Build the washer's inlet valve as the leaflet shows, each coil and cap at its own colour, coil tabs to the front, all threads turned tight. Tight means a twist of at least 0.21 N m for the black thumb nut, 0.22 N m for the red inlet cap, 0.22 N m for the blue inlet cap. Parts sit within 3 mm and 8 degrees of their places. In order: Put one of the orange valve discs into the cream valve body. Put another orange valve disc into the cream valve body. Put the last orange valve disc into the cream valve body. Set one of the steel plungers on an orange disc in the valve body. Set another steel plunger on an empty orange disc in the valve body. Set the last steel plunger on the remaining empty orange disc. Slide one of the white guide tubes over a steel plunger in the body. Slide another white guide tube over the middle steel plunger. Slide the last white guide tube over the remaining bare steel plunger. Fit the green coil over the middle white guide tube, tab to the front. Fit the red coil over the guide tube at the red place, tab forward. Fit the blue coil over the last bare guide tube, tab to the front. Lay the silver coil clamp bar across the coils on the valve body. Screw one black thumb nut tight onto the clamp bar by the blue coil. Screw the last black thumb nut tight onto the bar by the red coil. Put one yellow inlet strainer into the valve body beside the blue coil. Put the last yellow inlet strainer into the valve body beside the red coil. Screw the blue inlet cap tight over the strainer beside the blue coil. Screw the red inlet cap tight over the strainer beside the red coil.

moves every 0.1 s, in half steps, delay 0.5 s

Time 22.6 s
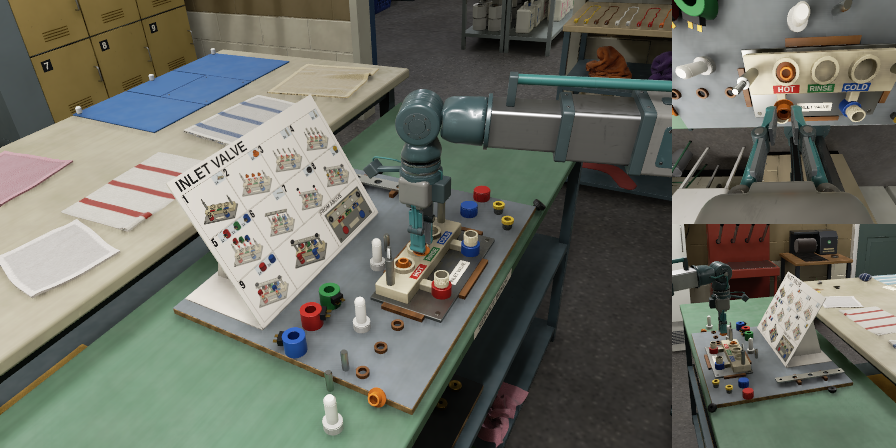C533 R524645460500600499553501585018e548590452

R501542507
R500534500
R500520500
hold
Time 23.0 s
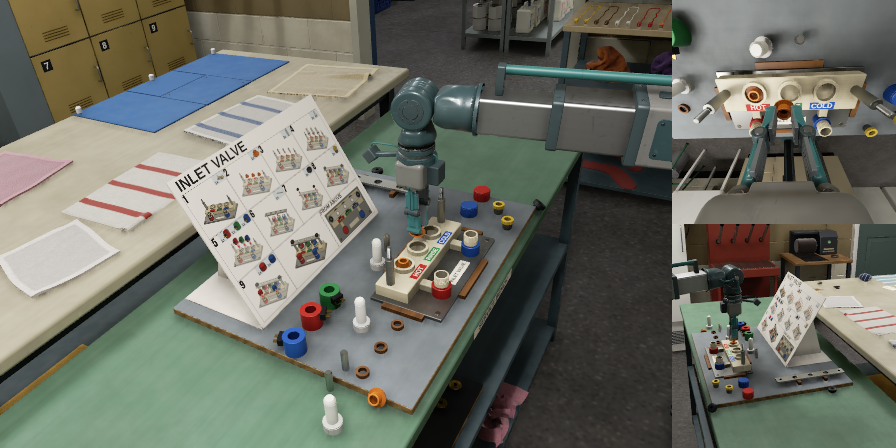C533 R524647475500600499553501585018e548590465

R500504500
hold
hold
R501502498
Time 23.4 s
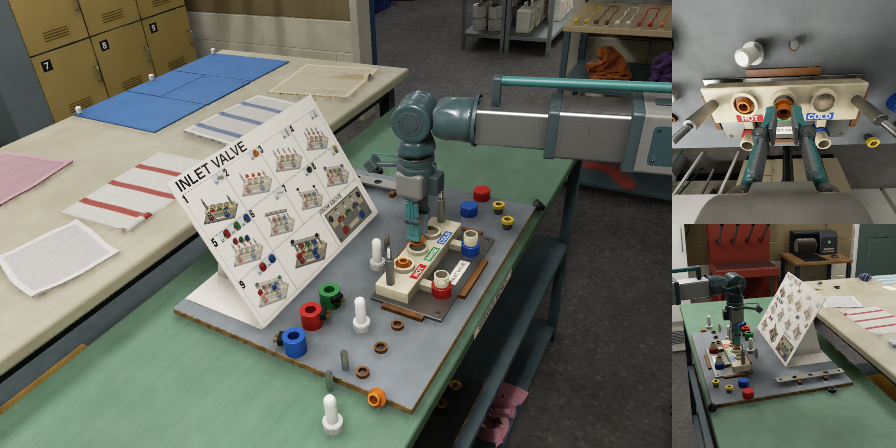C533 R524653476500600500553500585018e548596467

R501504498
R501510498
R500516500
R500514500
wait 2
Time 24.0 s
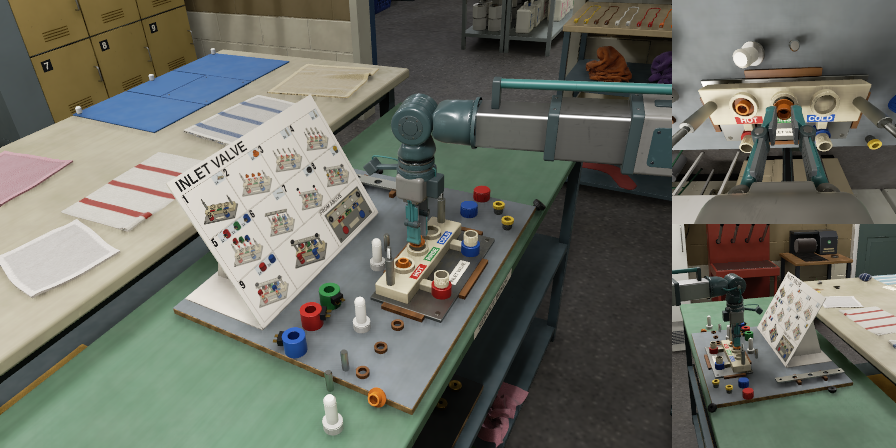C533 R524654476500600500553500585018e548597467

hold
R500506500
R500512500
R500512500
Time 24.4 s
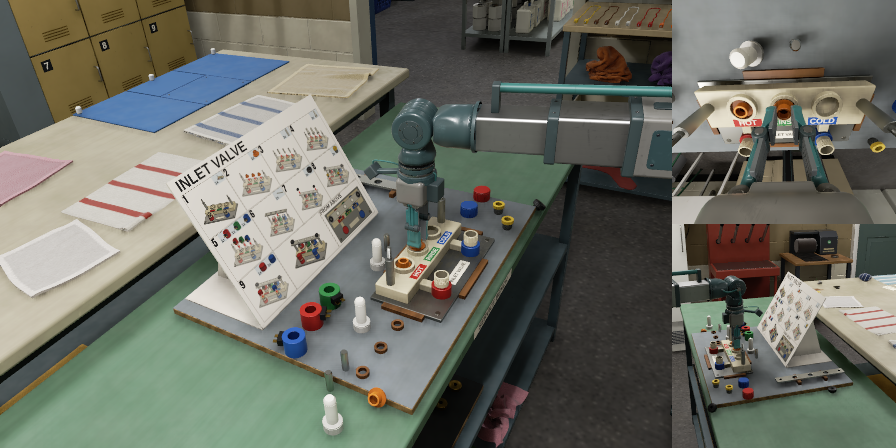C533 R524656476500600500553500585018e548599467

R500508500500500500510
R500504500500500500509
hold
hold
R500500500
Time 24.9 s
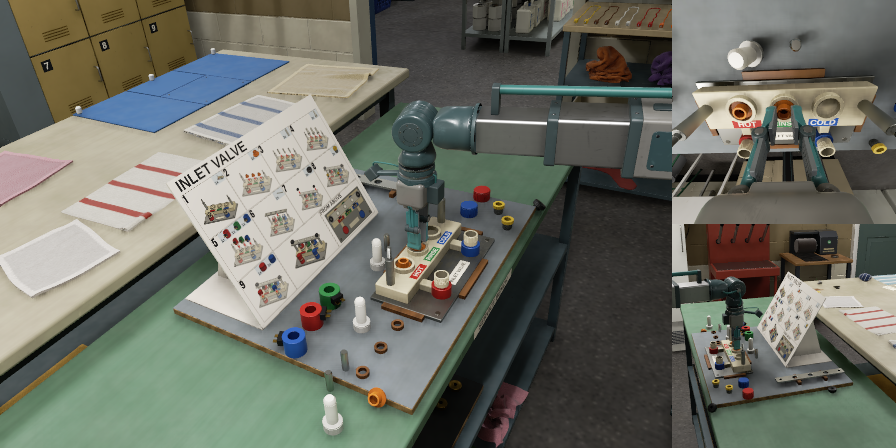C533 R524658476500600500553500585018e548600467

hold
hold
R500474500
R498448495500500500507
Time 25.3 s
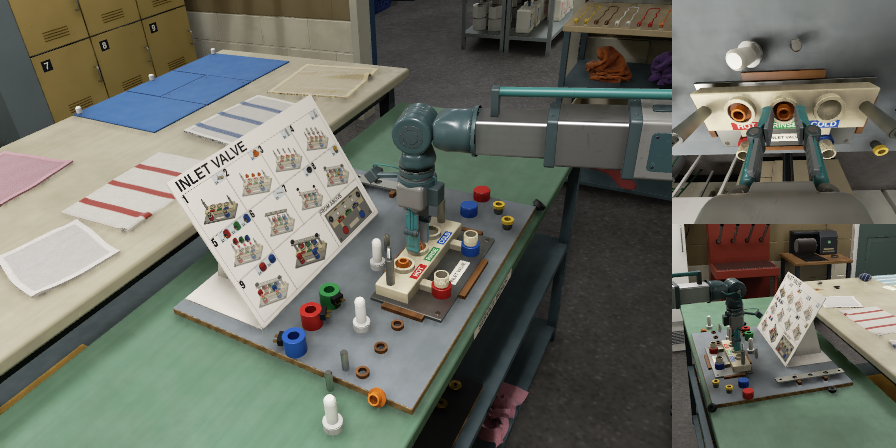C533 R524658476500600500553500585027e548601467

R492420477500494500500
R486406456500484500500
R477402430500468500500
R472406411500452500500
R466422396501440498500
R464442388499434497500
R460468379499430493500
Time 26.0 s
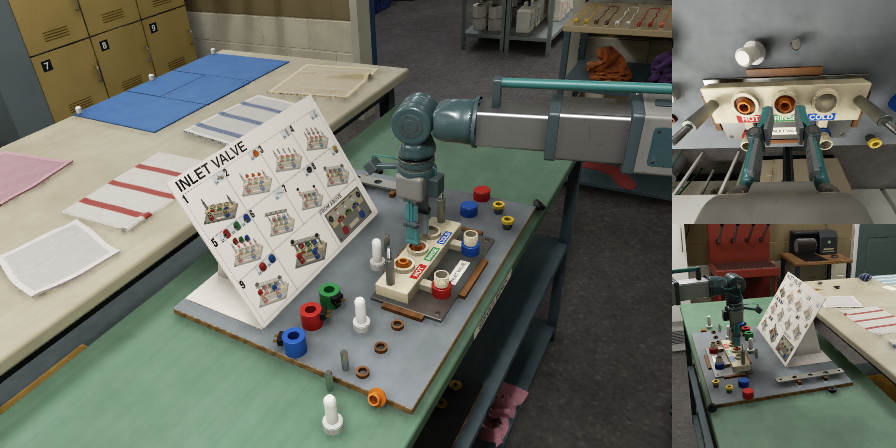C533 R524652475500600500552500585031e547595466

R459490372499428486500
R458514367501428478500
R457532368502428471500
R458544369507428467500
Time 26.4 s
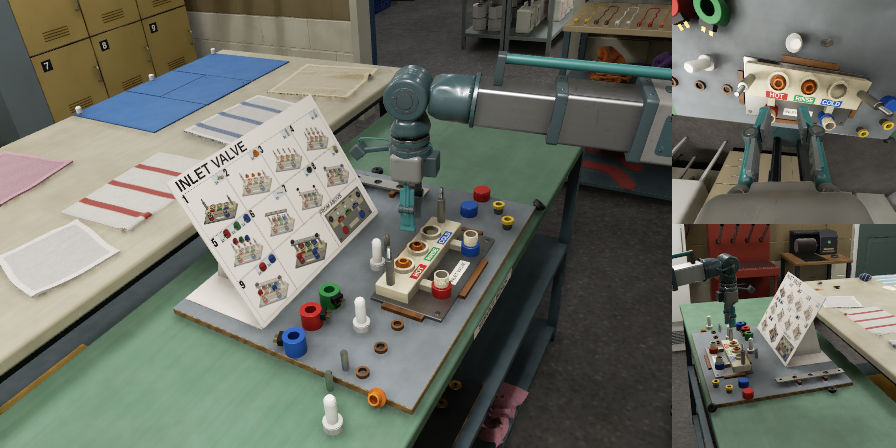C533 R520636462500600500532500595034e544582456

R459550372511428465500
R461552373516428463500
R460554375519428465500
R458554374521428470500
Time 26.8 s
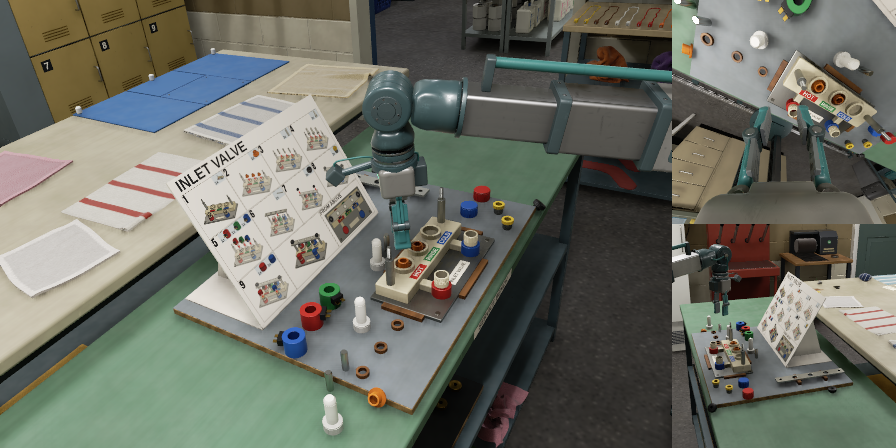C533 R513633442506600501492499600034e534579438

R457554375520430477500
R460552382517442482500
R464552395513456489500
R475558422507472495500
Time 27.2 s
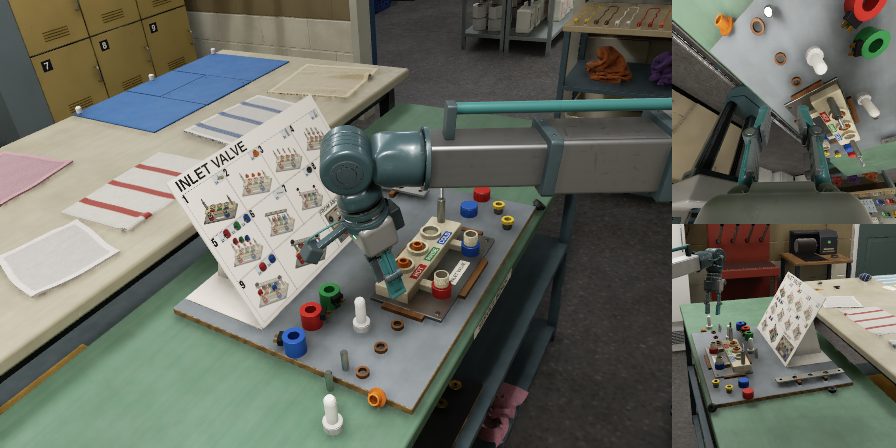C533 R506641421523596513453499588034e518587415

R483562449
R491560475500494500500
R497548489500498500500
R500530496
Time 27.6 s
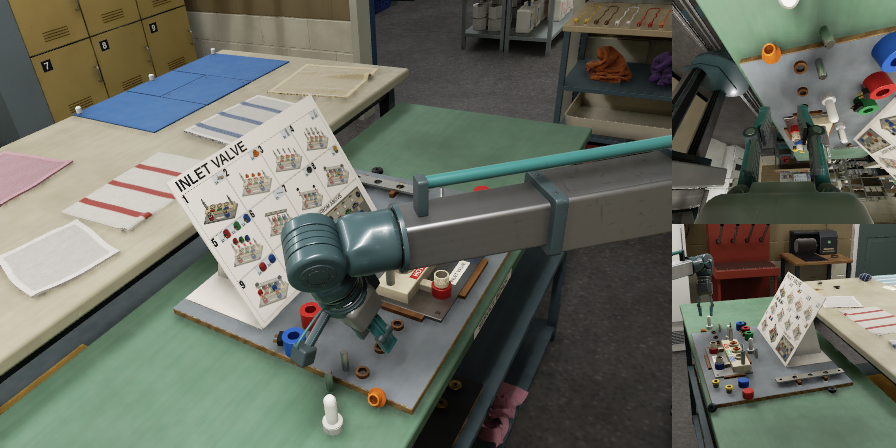C533 R499649401528590534423500563034e508598386

hold
hold
hold
hold
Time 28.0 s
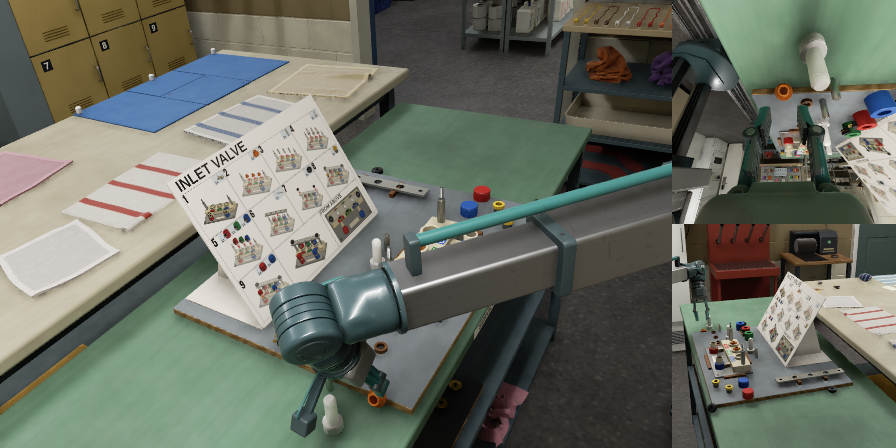C533 R496659391525588541415500553034e505607374

R502518505
R505534512
R507540513
R506534510
R503522506
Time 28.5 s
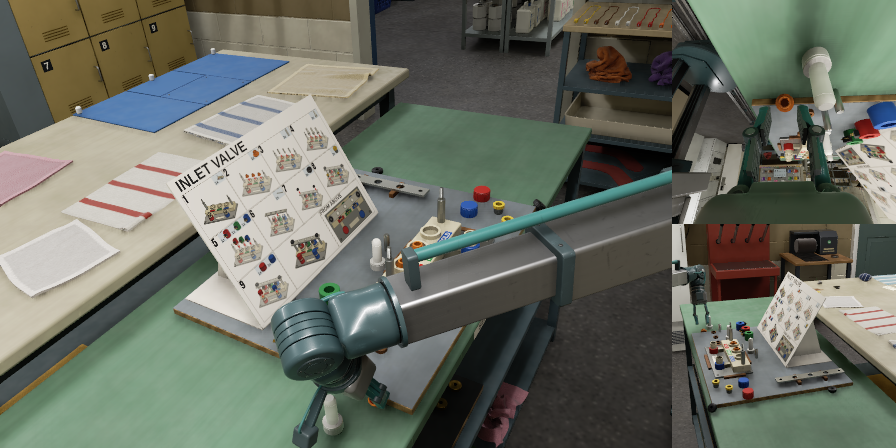C533 R496663390525588541415500553034e505611373

R503514504500500500478
R501508503
R501506503
hold
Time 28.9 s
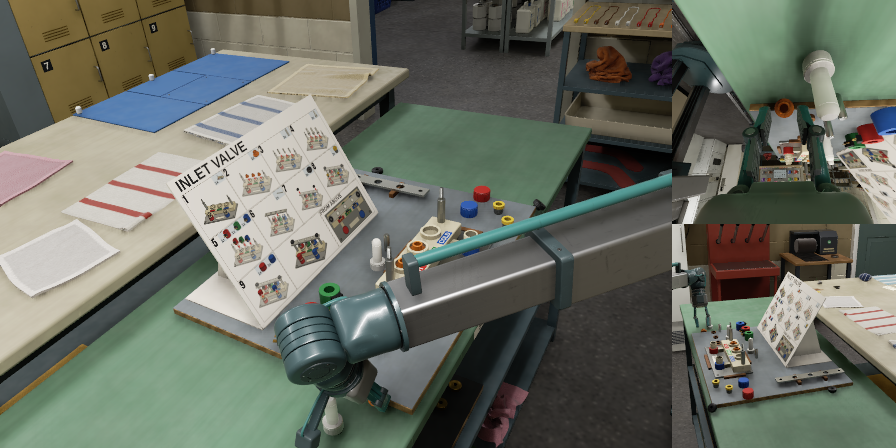C533 R496667391525588541415500553034e506614374

hold
hold
hold
R500500500500500500492
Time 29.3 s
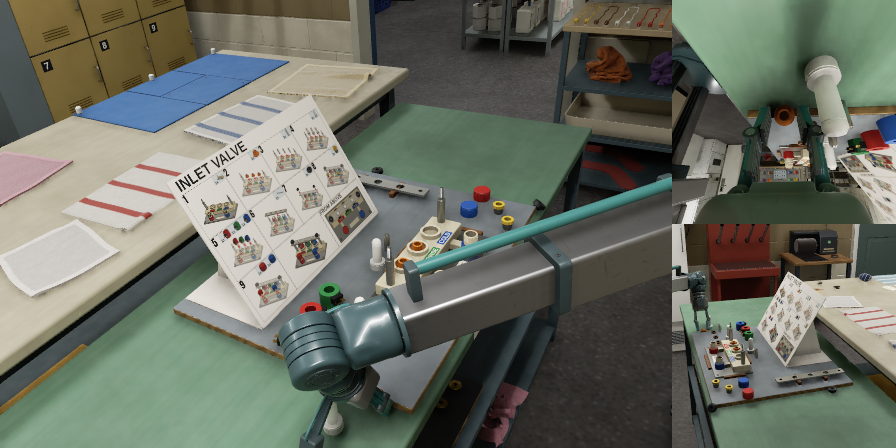C533 R497670392526588541415500553033e506617375

hold
hold
R499486497
R497474496499502502500
R501460503493512505500
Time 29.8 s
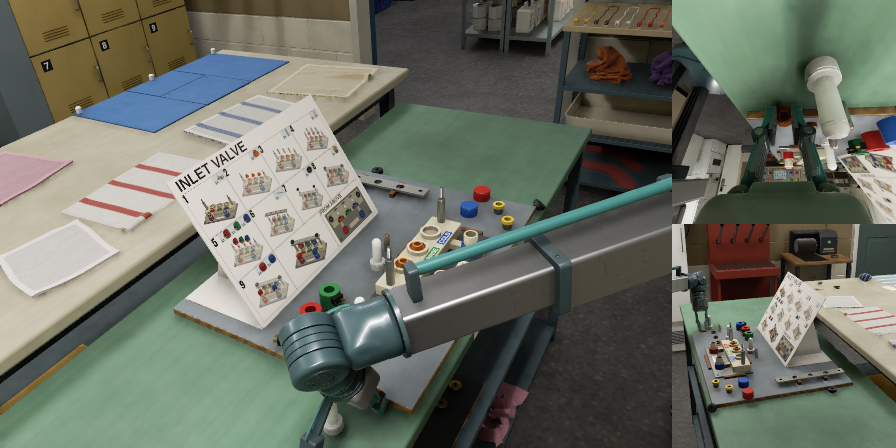C533 R497670392526588541415500553018e506617375

R506456515485526510500
R515458531475548520500
R521464544466566532500
R530472553464584544500
